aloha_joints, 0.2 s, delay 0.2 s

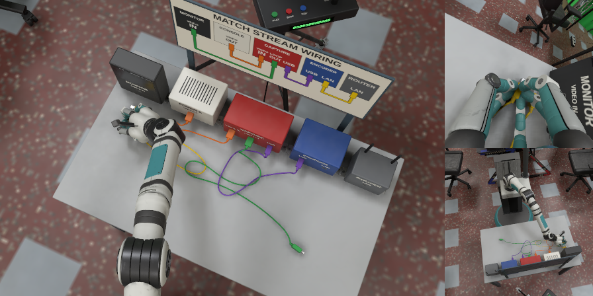R joints -23 65 61 63 43 8, 734 447 25, 15 72 -68, 89 -40 -23, 14, tips 0 -16 143, 13 -4 141, 7 10 141, -7 16 143, -14 -8 143. Torso joints 664. Base. Camera 386 -43 1403, 27 13 -95, 43 -90 0
[-0.396, 1.140, 1.057, 1.102, 0.747, 0.142, 0.09, 0.000, -0.016, 0.143, 0.013, -0.004, 0.141, 0.007, 0.010, 0.141, -0.007, 0.016, 0.143, -0.014, -0.008, 0.143, 0.664, 0.000, 0.000, 0.000]

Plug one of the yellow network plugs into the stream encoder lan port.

[-0.395, 1.065, 1.087, 1.061, 0.769, 0.198, 0.07, 0.000, -0.015, 0.143, 0.013, -0.004, 0.142, 0.007, 0.010, 0.141, -0.008, 0.010, 0.141, -0.010, -0.003, 0.141, 0.664, 0.000, 0.000, 0.000]
